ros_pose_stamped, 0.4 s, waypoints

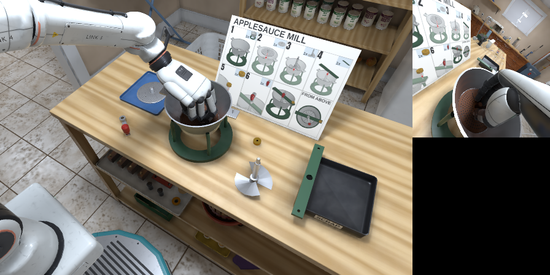R 632 -79 116, 1 -5 -100, 20 -98 6, 19, tips 22 46 177, 33 87 178, 9 86 178, -14 57 94, -30 56 84. Base. Camera 212 -464 729, 46 40 -79, 62 -79 -3
pose: {position: {x: 0.6316, y: -0.0795, z: 0.1165}, orientation: {x: 0.995, y: 0.100, z: 0.003, w: 0.028}}
gripper: {position: 0.0186}
thumb: {thumb_x: 0.0216, thumb_y: 0.0464, thumb_z: 0.1766}
index: {index_x: 0.0334, index_y: 0.0867, index_z: 0.1778}
middle: {middle_x: 0.0086, middle_y: 0.0858, middle_z: 0.1780}
ring: {ring_x: -0.0139, ring_y: 0.0572, ring_z: 0.0942}
little: {little_x: -0.0302, little_y: 0.0558, little_z: 0.0841}
base: {forward: 0.0000, left: 0.0000, turn_left: 0.000}

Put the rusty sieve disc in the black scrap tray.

pose: {position: {x: 0.6317, y: -0.0794, z: 0.1165}, orientation: {x: 0.995, y: 0.092, z: 0.003, w: 0.026}}
gripper: {position: 0.0055}
thumb: {thumb_x: 0.0217, thumb_y: 0.0530, thumb_z: 0.1767}
index: {index_x: 0.0334, index_y: 0.0801, index_z: 0.1778}
middle: {middle_x: 0.0086, middle_y: 0.0775, middle_z: 0.1781}
ring: {ring_x: -0.0140, ring_y: 0.0566, ring_z: 0.0939}
little: {little_x: -0.0298, little_y: 0.0558, little_z: 0.0842}
base: {forward: -0.0001, left: 0.0001, turn_left: 0.000}
